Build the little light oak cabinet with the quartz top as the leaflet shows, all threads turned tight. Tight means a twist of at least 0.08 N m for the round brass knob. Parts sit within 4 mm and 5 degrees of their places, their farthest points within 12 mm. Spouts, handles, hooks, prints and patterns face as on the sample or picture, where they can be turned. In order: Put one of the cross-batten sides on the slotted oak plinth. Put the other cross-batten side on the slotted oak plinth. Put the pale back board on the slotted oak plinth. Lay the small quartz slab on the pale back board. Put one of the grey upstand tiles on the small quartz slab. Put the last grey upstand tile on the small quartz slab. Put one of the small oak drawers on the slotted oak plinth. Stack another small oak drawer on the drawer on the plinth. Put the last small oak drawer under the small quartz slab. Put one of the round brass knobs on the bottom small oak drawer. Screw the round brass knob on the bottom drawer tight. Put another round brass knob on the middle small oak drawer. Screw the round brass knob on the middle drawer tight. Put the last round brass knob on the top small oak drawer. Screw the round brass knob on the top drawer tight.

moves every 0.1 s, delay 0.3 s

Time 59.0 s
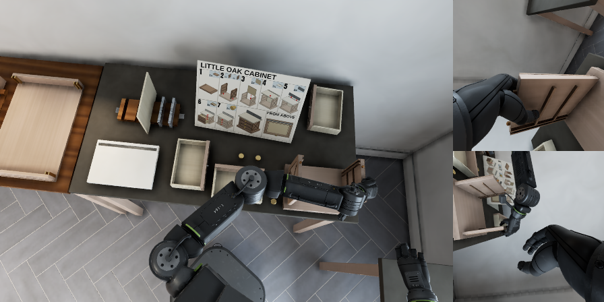C571 R632727253547571553459465584021t513522605i519556605m505556605r491534556l482533550e611712139 L621760311506582558400500510021t513478605i520444605m506444605r492466554l482467549e522723302

L498509502
L499513502r500500504l501500500
L499513501
hold
Lr500500504
Lr501500503
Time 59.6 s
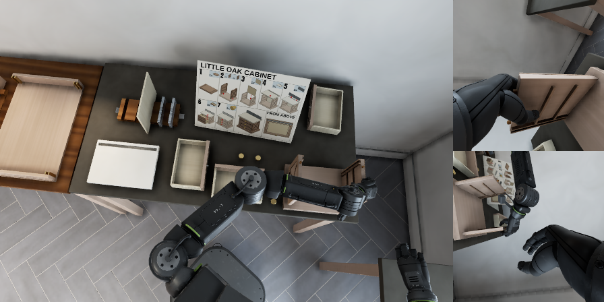C571 R632727253547571553459465584021t513522605i519556605m505556605r491534556l482533550e611712139 L621761311506581558400500510021t513478605i520444605m506444605r491466557l482467550e522724302

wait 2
L498509503
L499511503
L499512503
Lr499500504
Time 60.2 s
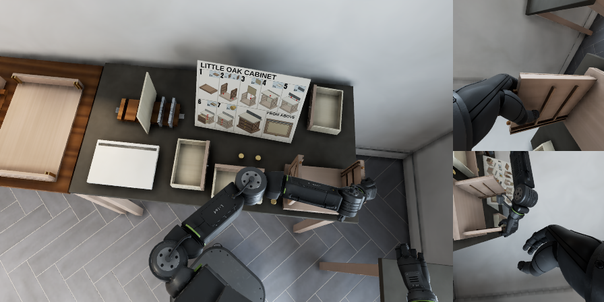C571 R632727253547571553459465584021t513522605i519556605m505556605r491534556l482533550e611712139 L621762310506581558401501510021t513478605i520444605m506444605r492467555l482467550e522724302

L498511504
hold
hold
L498503504
L499493504
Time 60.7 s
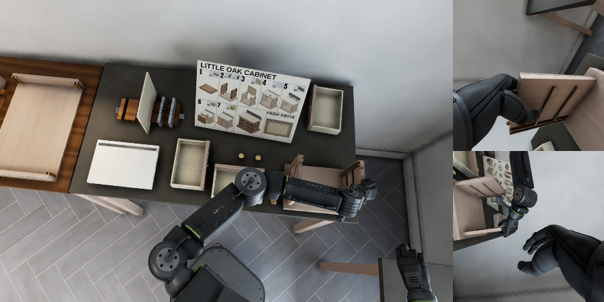C571 R632727253547571553459465584021t513522605i519556605m505556605r491534556l482533550e611712139 L622762310507581558401501510021t513478605i520444605m506444605r492467555l482467550e522725302

L499483504
L499472502
L497464497502500500500r500499498
L496462493504500499500
L497466491506500499500
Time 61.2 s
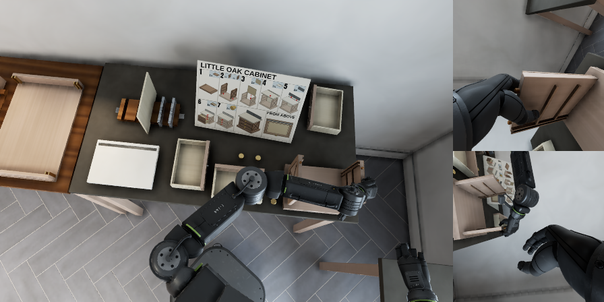C571 R632727253547571553459465584021t513522605i519556605m505556605r491534556l482533550e611712139 L622761311505582557400500510021t513478605i520444605m506444605r491467558l482467550e522724302

L498474492507500499500r500500498
L499484494
L499493497503500500500
L498497499
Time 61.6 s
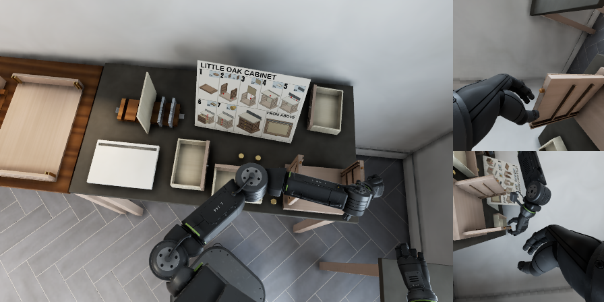C571 R632727253547571553459465584021t513522605i519556605m505556605r491534556l482533550e611712138 L621748310506580560400500510021t513478605i520444605m506444605r491466557l482467550e523718303

hold
hold
L486497504500501498500e488498512
L473495510500502497500
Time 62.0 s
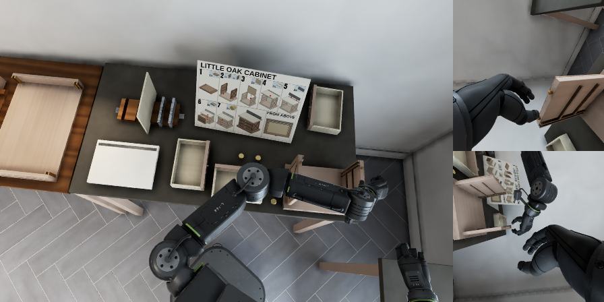C571 R632727253547571553459465584021t513522605i519556605m505556605r491534556l482533550e611712138 L622745308506577564400500510021t513478605i520444605m506444605r492466555l482467550e523716302

L455491517499503495500
L443489522498504494500
L435487524498504493500
L433487525498505493500e428504536
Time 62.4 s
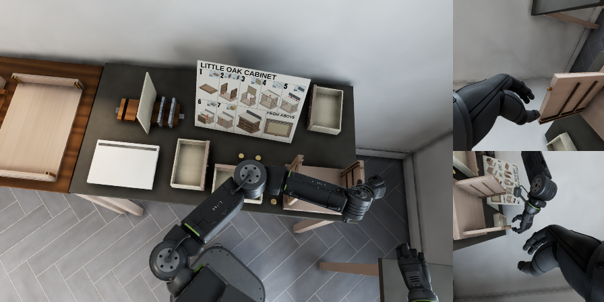C571 R632727253547571553459465584021t513522605i519556605m505556605r491534556l482533550e611712138 L618744309508576564401501511021t513478605i520444605m506444605r492466555l482467550e520715306

L432487525499505493500e427501529
L433488525499505494500e423499523
L432487525498505494500
L432487525498505493500
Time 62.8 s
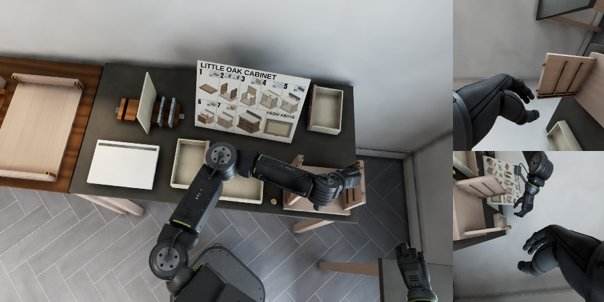C571 R632727253547571553459465584021t513522605i519556605m505556605r491534556l482533550e611712138 L599740317518576562402510516021t513478605i520444605m506444605r492466555l482467550e498717320

L432487526498505493500
L432487526498505493500
L432487526498505493500
L432487525498505493500
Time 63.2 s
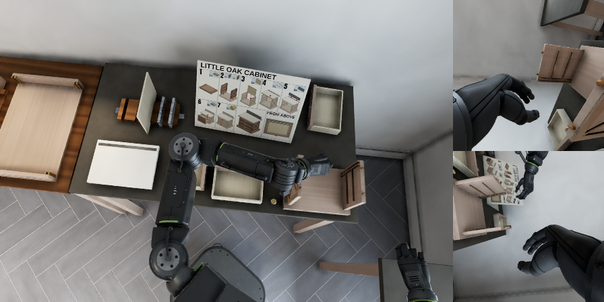C571 R632727253547571553459465584021t513522605i519556605m505556605r491534556l482533550e611712138 L580736324526575560404517521021t513478605i520444605m506444605r492466555l482467550e471717326

L433487525499504493500
L435487524499504493500
L444489521499504494500
L455491517499503495500
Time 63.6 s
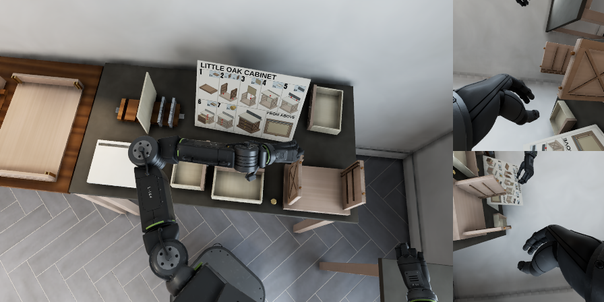C571 R632727253547571553459465584021t513522605i519556605m505556605r491534556l482533550e611712138 L554731334538574556408527527021t513478605i520444605m506444605r492466555l482467550e443716322

L472494511499502497500
hold
hold
hold
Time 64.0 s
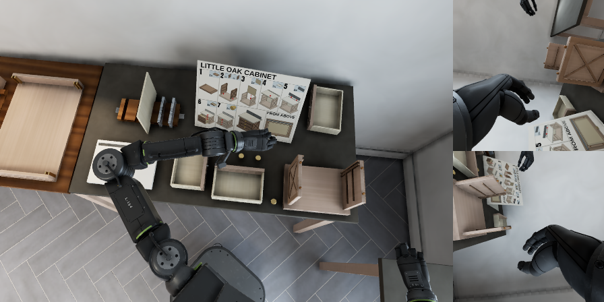C571 R632727253547571553459465584021t513522605i519556605m505556605r491534556l482533550e611712138 L535727342546571553411534531021t513478605i520444605m506444605r492466555l482467550e422713312

hold
hold
hold
hold
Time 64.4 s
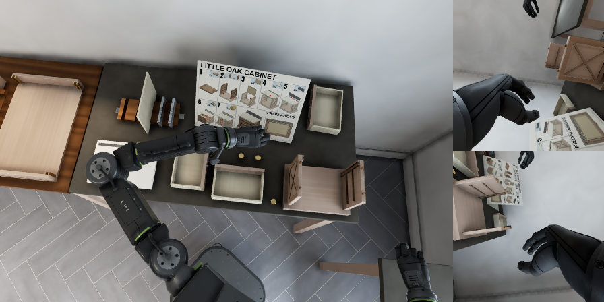C571 R632727253547571553459465584021t513522605i519556605m505556605r491534556l482533550e611712139 L532727343547571553412535532021t513478605i520444605m506444605r492466555l482467550e420712310

L500500499
hold
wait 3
B499505504
B498512510
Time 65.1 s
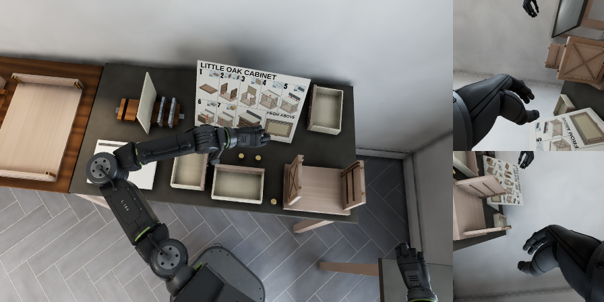C571 R632727253547571553459465584021t513522605i519556605m505556605r491534556l482533550e611712138 L532727343547571553412535532021t513478605i520444605m506444605r492466555l482467550e420712310

B496522518
B494531525
B491541532
B490548539
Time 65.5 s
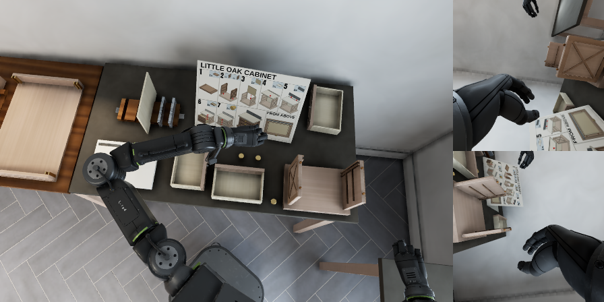C571 R629727257546571554458464583021t513522605i519556605m505556605r491534556l482533550e610712141 L528727345546571554411534530021t513478605i520444605m506444605r492466555l482467550e417712310

B488554545
B487559549
B485564552
B485568555
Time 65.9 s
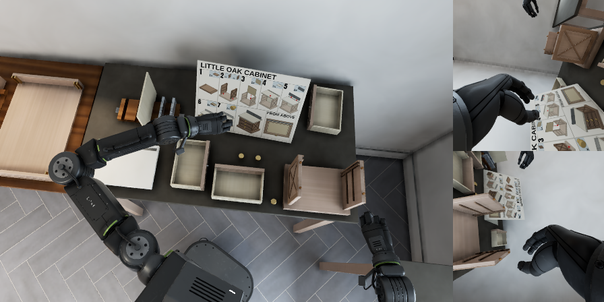C571 R607727279541571558449465579021t513522605i519556605m505556605r491534556l482533550e601712159 L497727356540571558409535521021t513478605i520444605m506444605r492466555l482467550e394712311

B484570557
B484570558
B484570558
B484568556
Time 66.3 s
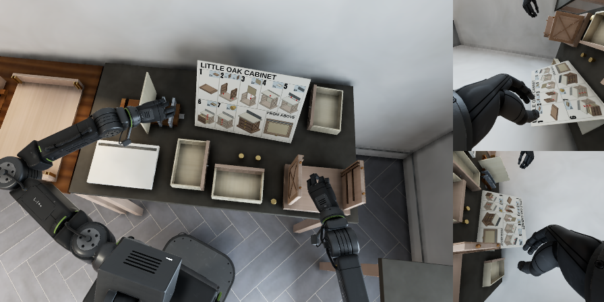C571 R570727307531571563438465570021t513522605i519556605m505556605r491534556l482533550e583712187 L450727368531571563407535507021t513478605i520444605m506444605r492466555l482467550e355712307

B485565553
B486560550
B488555546
L503499498 B489549540
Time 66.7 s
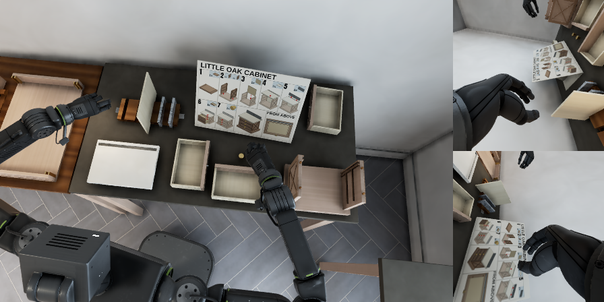C571 R525727332521571567428465559021t513522605i519556605m505556605r491534556l482533550e558712215 L397727372521571567407535492021t513478605i520444605m506444605r492466555l482467550e314712296

B491542534
B493533527
B496524520
B497515512
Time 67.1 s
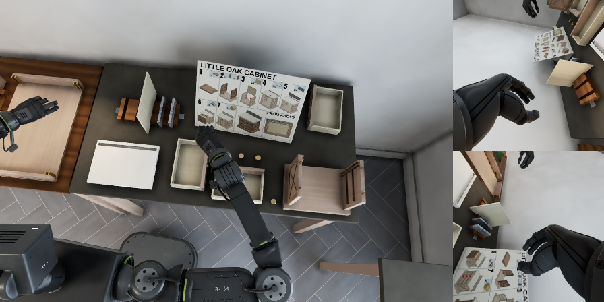C571 R488727345512571569421465550021t513522605i519556605m505556605r491534556l482533550e534712235 L356727369512571569408535480021t513478605i520444605m506444605r492466555l482467550e282712283

hold
hold
hold
hold
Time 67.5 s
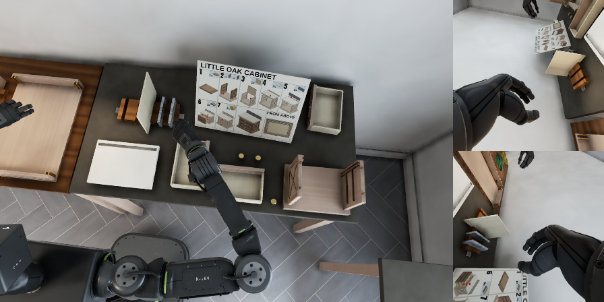C571 R473727349509571570418465546021t513522605i519556605m505556605r491534556l482533550e522712243 L340727366509571570410535476021t513478605i520444605m506444605r492466555l482467550e268712275

L498500499
hold
hold
hold
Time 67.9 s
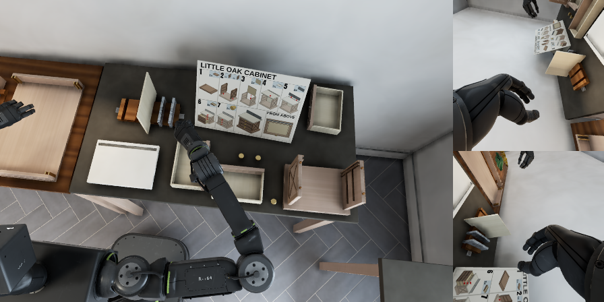C571 R474727349509571570418465546021t513522605i519556605m505556605r491534556l482533550e522712243 L341727366508571570409535476021t513478605i520444605m506444605r492466555l482467550e268712275

hold
R492504507500498498500t500498500i501502501m501502501
R481510517499496496500
R468517529498493494500m500501500
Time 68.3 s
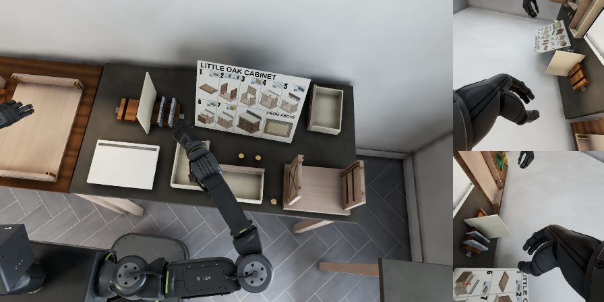C571 R474727349509571570418465546021t513522605i519556605m505556605r491534556l482533550e522712243 L341727366509571570410535476021t513478605i520444605m506444605r492466555l482467550e267712275

R460521537497491492500
R455524542497490491500
R452525543498489490500
R452525544498489491500e470510565
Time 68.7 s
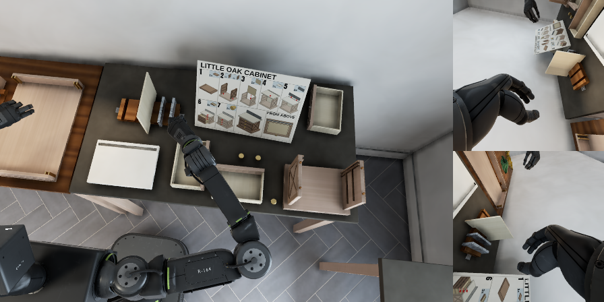C571 R467731356508572569414469542025t512520605i520558606m505558605r491534556l482533550e521714251 L341727366508571570410535476021t513478605i520444605m506444605r492466555l482467550e267712275

R451525543498489491500e465507563
R452525544497489490500
R452525544498489490500
R452525544498489490500
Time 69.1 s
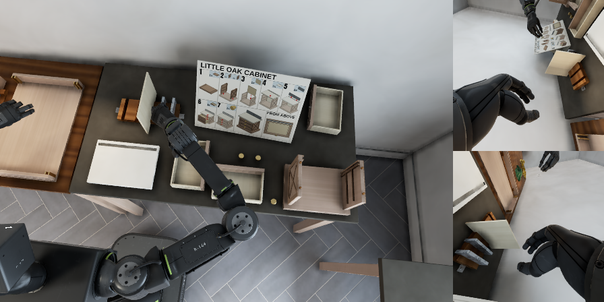C571 R451740371507573568407481531025t512520605i520558606m505558605r491534556l482533550e514719273 L341727366508571570410535476021t513478605i520444605m506444605r492466555l482467550e267712275

R454524542498490491500
R460521536498491492500
R468516528499493494500
R481509517500496496500
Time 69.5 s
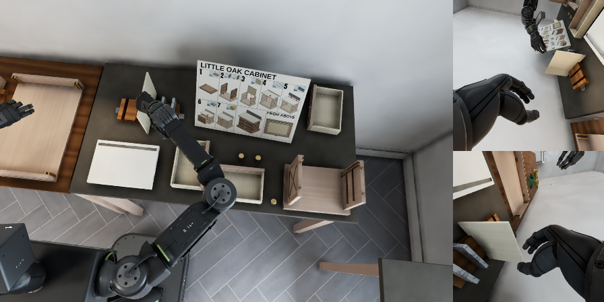C571 R435749387507575566402493519025t512520605i520558606m505558605r491534556l482533550e500721293 L341727366508571570410535476021t513478605i520444605m506444605r492466555l482467550e267712275

hold
hold
hold
hold
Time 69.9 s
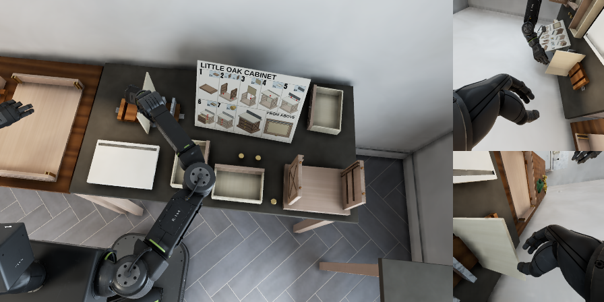C571 R424754396507576565401500511025t512520605i520558606m505558605r491534556l482533550e485723304 L340727366509571570410535476021t513478605i520444605m506444605r492466555l482467550e267712275

hold
hold
hold
R502499499
hold
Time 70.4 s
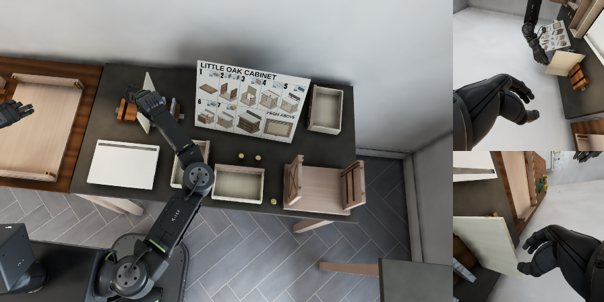C571 R424754397507575565401500511025t512520605i520558606m505558605r491534556l482533550e484723305 L341727366509571570410535476021t513478605i520444605m506444605r492466555l482467550e267712275

hold
hold
hold
R500506500
R500514502
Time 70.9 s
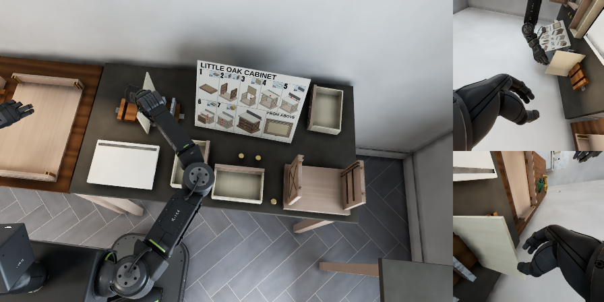C571 R424754397507575565401500511025t512520605i520558606m505558605r491534556l482533550e484723305 L341727366509571570410535476021t513478605i520444605m506444605r492466555l482467550e267712275

R500521503
R501523504
R501523504
R501520504
R501514502
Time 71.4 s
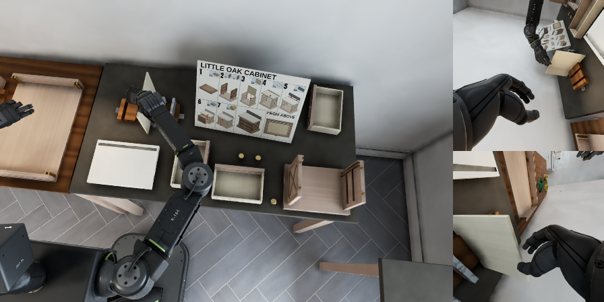C571 R424758398508576565401500511025t512520605i520558606m505558605r491534556l482533550e483725305 L340727366509571570410535476021t513478605i520444605m506444605r492466555l482467550e267712275

hold
hold
hold
Rt501507500i497495500m498493500
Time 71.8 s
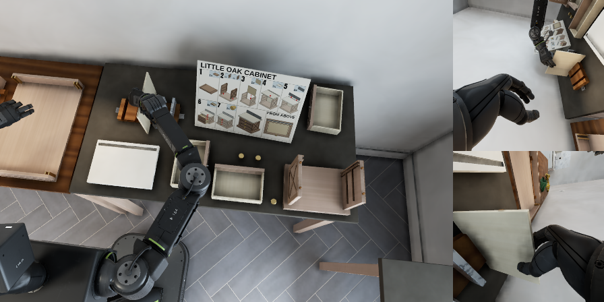C571 R424765400507576565401500511025t512520605i520558606m505558605r491534556l482533550e480728305 L341727366509571570410535476021t513478605i520444605m506444605r492466555l482467550e267712275

Rt501512500i497488500m498488500
Ri498488499m499489500
hold
Rt500504500
Rt500506499i500497500m500497500
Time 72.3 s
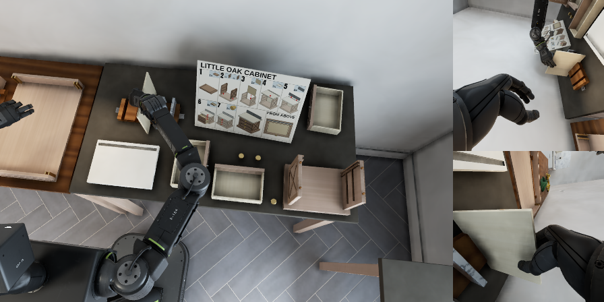C571 R424766400507575565401500511019t513523605i519556606m504555605r491534556l482533550e480729305 L340727366509571570410535476021t513478605i520444605m506444605r492466555l482467550e267712275

Rt500509498i500496500m500496499
Rt500511496i500494499m500494498
Rt500512495i499493498m501493497
Rt500513494i499492496m501493496
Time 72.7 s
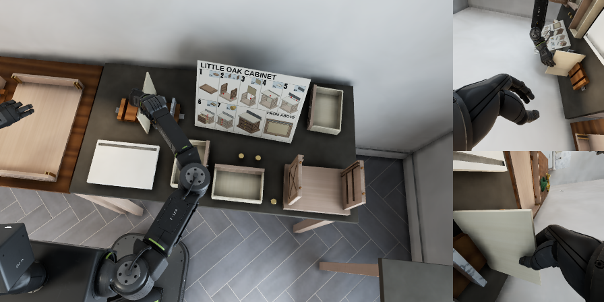C571 R424766400507575565401500511004t513530605i518547606m503547606r491534556l482533550e480729305 L340727366509571570410535476021t513478605i520444605m506444605r492466555l482467550e267712275

Rt500515493i499495497m501493495
hold
hold
hold
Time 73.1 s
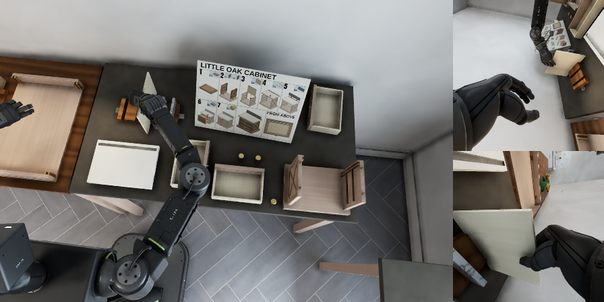C571 R424766400507575565401500511002t513531605i517546606m504546606r491534556l482533550e480729305 L341727366509571570410535476021t513478605i520444605m506444605r492466555l482467550e267712275

hold
R501498498
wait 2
R501486497
R502473496
R509457491500502500500
